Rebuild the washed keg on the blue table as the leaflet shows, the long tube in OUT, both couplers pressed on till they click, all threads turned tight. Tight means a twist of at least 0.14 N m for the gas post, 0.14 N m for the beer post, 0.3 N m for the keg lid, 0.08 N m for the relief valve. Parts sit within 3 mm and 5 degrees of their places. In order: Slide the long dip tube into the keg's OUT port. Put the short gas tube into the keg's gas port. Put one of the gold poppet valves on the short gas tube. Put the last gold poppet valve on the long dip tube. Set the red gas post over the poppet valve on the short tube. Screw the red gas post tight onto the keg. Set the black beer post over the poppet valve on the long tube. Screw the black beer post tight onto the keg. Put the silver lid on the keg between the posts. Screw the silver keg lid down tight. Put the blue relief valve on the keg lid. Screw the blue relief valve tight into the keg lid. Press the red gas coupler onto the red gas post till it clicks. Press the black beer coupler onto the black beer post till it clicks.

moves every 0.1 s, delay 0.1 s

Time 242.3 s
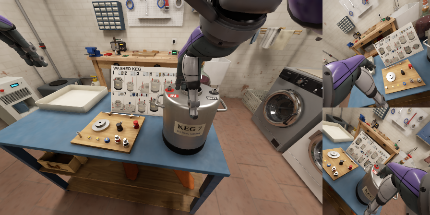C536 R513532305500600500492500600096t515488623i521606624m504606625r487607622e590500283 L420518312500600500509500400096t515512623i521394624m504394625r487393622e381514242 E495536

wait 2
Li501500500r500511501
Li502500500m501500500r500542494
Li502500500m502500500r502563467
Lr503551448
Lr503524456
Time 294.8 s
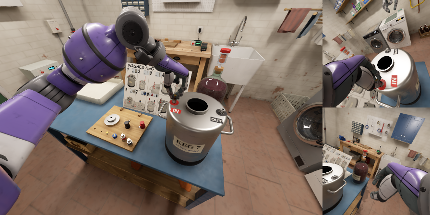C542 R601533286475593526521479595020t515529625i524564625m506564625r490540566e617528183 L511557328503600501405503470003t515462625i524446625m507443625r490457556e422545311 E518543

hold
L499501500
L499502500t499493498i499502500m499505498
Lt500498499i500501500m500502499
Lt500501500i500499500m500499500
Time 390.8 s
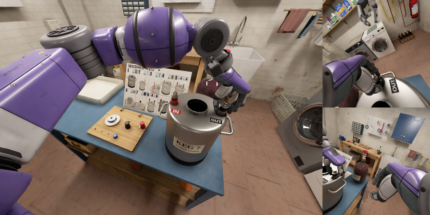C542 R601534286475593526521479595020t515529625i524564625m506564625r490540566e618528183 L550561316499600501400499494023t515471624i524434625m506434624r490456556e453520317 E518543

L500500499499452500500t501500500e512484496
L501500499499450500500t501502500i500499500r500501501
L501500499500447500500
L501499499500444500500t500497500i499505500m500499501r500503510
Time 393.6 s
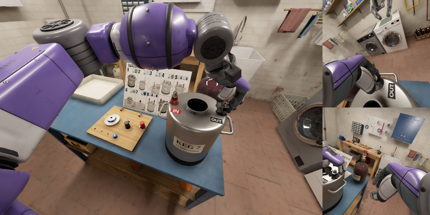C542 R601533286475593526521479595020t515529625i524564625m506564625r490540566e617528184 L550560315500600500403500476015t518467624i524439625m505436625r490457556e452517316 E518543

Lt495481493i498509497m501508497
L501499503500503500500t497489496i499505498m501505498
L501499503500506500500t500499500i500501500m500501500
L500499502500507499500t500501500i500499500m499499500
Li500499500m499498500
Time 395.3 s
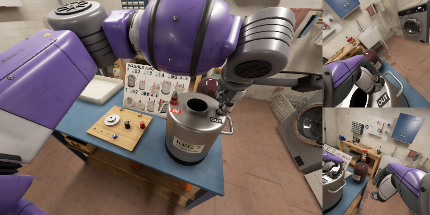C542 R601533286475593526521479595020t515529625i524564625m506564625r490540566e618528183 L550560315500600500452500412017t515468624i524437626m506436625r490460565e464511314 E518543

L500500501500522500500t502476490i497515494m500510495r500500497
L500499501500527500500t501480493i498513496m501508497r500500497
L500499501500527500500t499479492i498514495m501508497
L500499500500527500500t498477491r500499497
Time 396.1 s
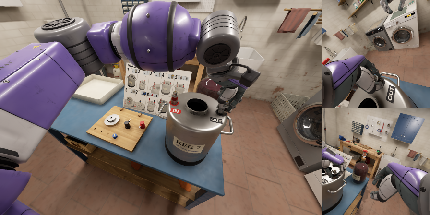C542 R601533286475593526521478595020t515529625i524564625m506564625r490540566e618528184 L550560316500600500408500461015t521467624i524437625m506438624r490459558e452517316 E518543

Lt492481493m500505498
Lt491482493r500499499
Lt490482493m501504498r500499499
L501500500500501500500t490485495i498510497m501503499
Lt490488496i498508498m501502499
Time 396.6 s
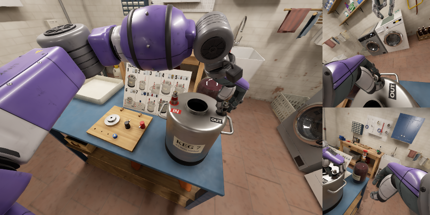C542 R601533286475593526521479595020t515529625i524564625m506564625r490540566e618528184 L550560316500600500404500473016t519468624i524437626m505438624r490457556e452519316 E518543

Lt494492498i499505499m501501500
Lt499497499i500502500m500501500
L500500500t502500500i501500500m499500500
Li500499500m499499500
Lt500501499i500498499m500498499
Lt500502499i500497499m500497499
Lt499506500i500493500m501493500r500501502
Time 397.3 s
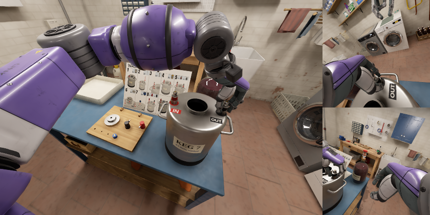C542 R601533286475593526521479595020t515529625i524564625m506564625r490540566e617528184 L550560316500600500403500474020t520471624i524435626m505436624r490457555e452519316 E518543

Lt497509500i500491500m501490501r500502506
Li499494500m501493501r500502508
Lt497504500r500502506
Lr500501504
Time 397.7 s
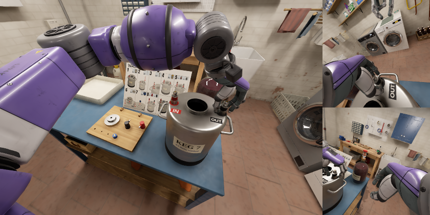C542 R601533286475593526521479595020t515529625i524564625m506564625r490540566e617528184 L550560316500600500403500474038t517479624i524427625m506427625r490460563e452519317 E518543

Lr500500503
L500497500t499503500i500497500m500497500
L500487500t499509500i500491500m500491500
L499476501t499511500i500489500m500489500
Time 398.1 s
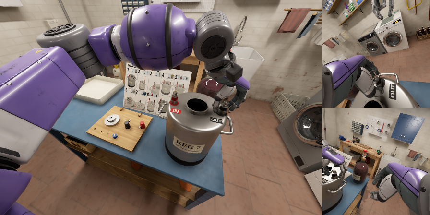C542 R601533286475593526521479595020t515529625i524564625m506564625r490540566e617528184 L550559316500600500403500474041t516481624i524425625m506425625r490460566e452519316 E518543

L494467503500498500500i500492500
L485464507500495500500
L471476515500493500500e475488496
L459491522500492500500e463497496
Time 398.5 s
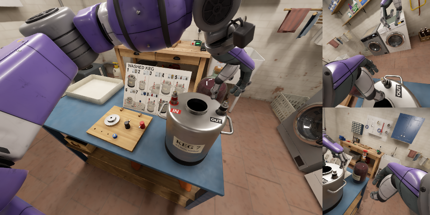C542 R601533286475593526521479595020t515529625i524564625m506564625r490540566e617528184 L545545318501600500405501469060t515491624i524416625m506416625r490460566e450513315 E518543

L454499524500491500500e460503495
L454500524500491501500e460504493
L455500524500491501500e462504491
L454500524500491500500e462506489
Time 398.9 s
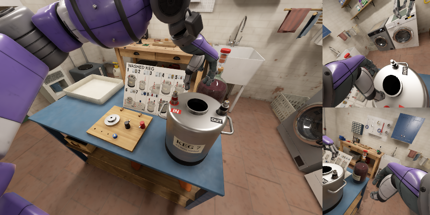C542 R601533286475593527521478595020t515529625i524564625m506564625r490540566e617528183 L523544330500600500411500455061t515491624i524416625m506416625r490460566e428514312 E518543

L454501524500492500500e466506488
L454502524500491501500
L454504522500491501500
L454506521500491500500
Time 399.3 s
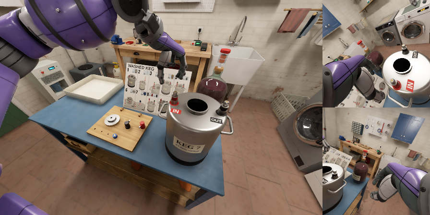C542 R601533286475593526521478595020t515529625i524564625m506564625r490540566e618528183 L506545338500600500416500445061t515491624i524416625m506416625r490460566e417516307 E518543

L453509521500491500500
L454512519500492501500
L455516517500491501500e474507480
L456519514500491500500
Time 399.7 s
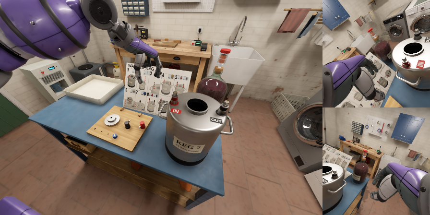C542 R601533286475593526521479595020t515529625i524564625m506564625r490540566e617528183 L485549347500600500424500435061t515491624i524416625m506416625r490460566e404522300 E518543

L456522512500491500500
L456525511500491500500
L457529510500491500500
L458531508500491501500
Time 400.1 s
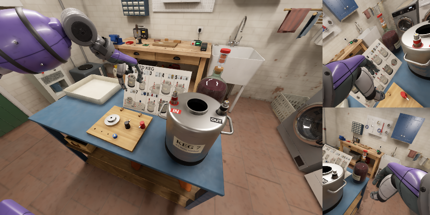C542 R601533286475593526521479595020t515529625i524564625m506564625r490540566e617528183 L466560352501600500434500425061t515491624i524416625m506416625r490460566e393526290 E518543

L461531506500492501500
L461532505500491500500
L461533505500491500500
L462532505500491500500
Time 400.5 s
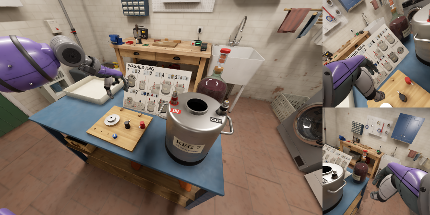C542 R601533286475593526521479595020t515529625i524564625m506564625r490540566e617528184 L446575355500600500446500416061t515491624i524416625m506416625r490460566e384531278 E518543

L462534505500491500500
L464537505500491500500
L468541504501492501500
L475544503500494501500
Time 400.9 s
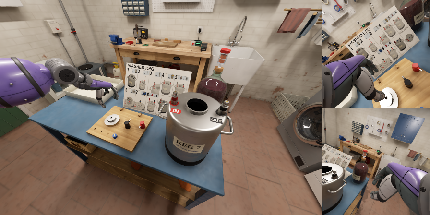C542 R601533286475593526521479595020t515529625i524564625m506564625r490540566e617528184 L432589357500600500456500410061t515491624i524416625m506416625r490460566e382533273 E518543

L483545502500496500500
L490543502
L495535501
L499524500
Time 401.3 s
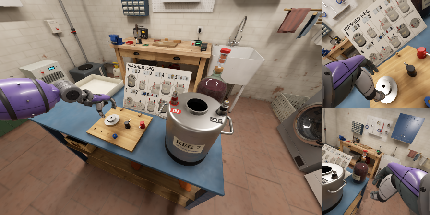C542 R601533286475593526521479595020t515529625i524564625m506564625r490540566e617528183 L425609358500600500460500408061t515491624i524416625m506416625r490460566e382535274 E518543

L500513499
L500503500
hold
hold
L500507500
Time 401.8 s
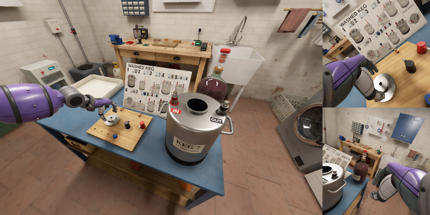C542 R601533286475593526521479595020t515529625i524564625m506564625r490540566e617528184 L425613358500600500460500408061t515491624i524416625m506416625r490460566e382536275 E518543

L500514500
L500517500
L500514500
L500508500
